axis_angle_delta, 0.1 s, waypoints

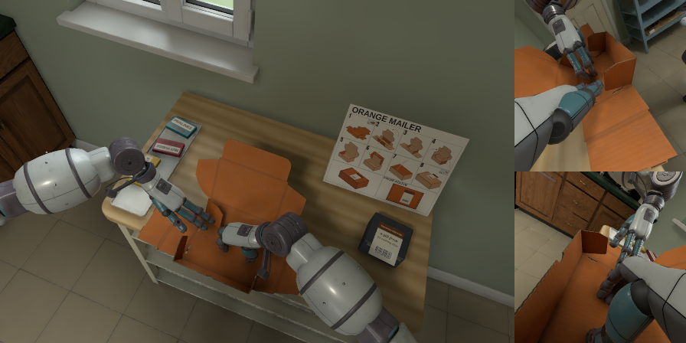R 586 -25 843, 0 0 -100, 17 98 0, 56, tips 21 20 154, 30 96 155, 6 96 155. L 625 217 843, 0 9 -100, -5 99 9, 35, tips 72 -128 92, 38 -178 119, 7 -190 126. Base. Camera 224 -156 1823, 55 15 -82, 34 -94 6

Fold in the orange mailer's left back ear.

right position: -0.1 -0.1 -1.1; rotation: 0.79 0.58 -0.22 0.4; gripper: 5.5; thumb: 0.2 0.2 0.0; index: 0.0 0.2 0.0; middle: 0.0 0.0 0.0
left position: 0.7 -0.8 -0.5; rotation: -0.98 0.05 -0.21 0.1; gripper: 3.5; thumb: 0.0 0.0 0.0; index: 0.0 0.0 0.0; middle: 0.0 -0.1 -0.1
base: 0.0 0.0 0.0
